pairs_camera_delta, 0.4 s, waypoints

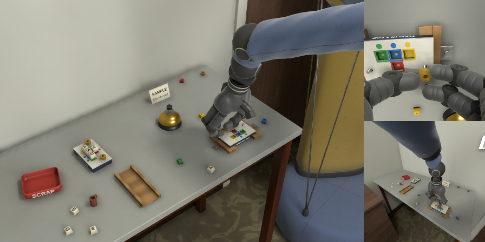R 120 26 1350, -17 66 73, -85 28 -45, 5, tips 0 -16 159, 15 16 160, -15 8 159. Camera 919, 0 -77 -64

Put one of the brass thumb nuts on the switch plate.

position x=+0 y=+2 z=-1 rotation rx=-0.5 ry=+0.1 rz=-0.1 grip=-4 thumb thumb_x=+0 thumb_y=+2 thumb_z=-1 index index_x=+0 index_y=-3 index_z=-1 middle middle_x=+0 middle_y=+0 middle_z=+1
